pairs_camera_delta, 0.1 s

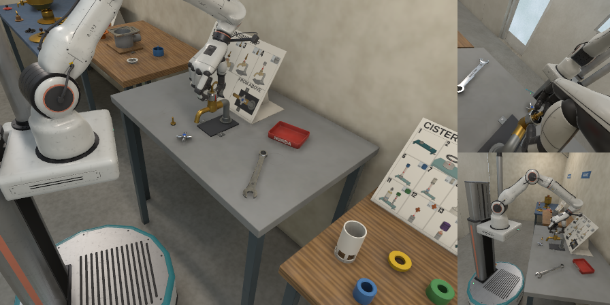R -64 -198 1204, -4 81 59, -59 46 -66, 24, tips 23 35 155, 24 98 156, 9 62 105, -14 57 93, -30 55 84. Base. Camera 1570, 4 -78 -62

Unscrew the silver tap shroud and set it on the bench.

position x=-1 y=+0 z=+2 rotation rx=-0.5 ry=+18.8 rz=+15.7 grip=-7 thumb thumb_x=+1 thumb_y=+5 thumb_z=+0 index index_x=+0 index_y=-4 index_z=+1 middle middle_x=+0 middle_y=+0 middle_z=+0 little little_x=+0 little_y=+0 little_z=+0 | base forward=+0 left=+0 turn_left=+0.0
